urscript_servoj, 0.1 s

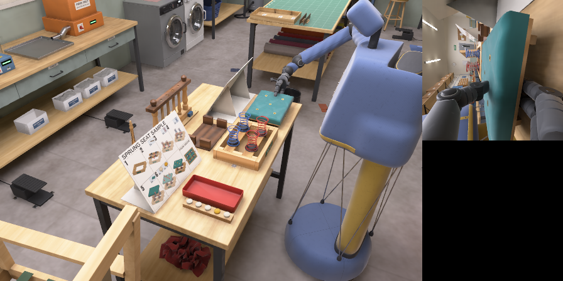R joints 91 68 -121 117 -11 45 -128, 569 -166 934, -16 95 -27, 4 -27 -96, 34, tips 0 -14 173, 15 43 178, -15 43 178. Torso joints 678. Base. Camera -236 1663 1992, 47 -66 -58, -81 -58 0
servoj([1.5835, 1.1942, -2.1109, 2.0405, -0.1906, 0.7779, -2.2264])
rq_move(198)
set_thumb([0.000, -0.014, 0.173])
set_index([0.015, 0.043, 0.178])
set_middle([-0.015, 0.043, 0.178])
set_torso([0.678])
set_base([0.000, 0.000, 0.0000])

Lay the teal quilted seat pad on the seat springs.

servoj([1.5714, 1.1973, -2.1055, 2.0363, -0.1727, 0.7940, -2.2211])
rq_move(222)
set_thumb([0.000, -0.001, 0.168])
set_index([0.015, 0.027, 0.176])
set_middle([-0.015, 0.027, 0.175])
set_base([0.000, 0.000, -0.0004])
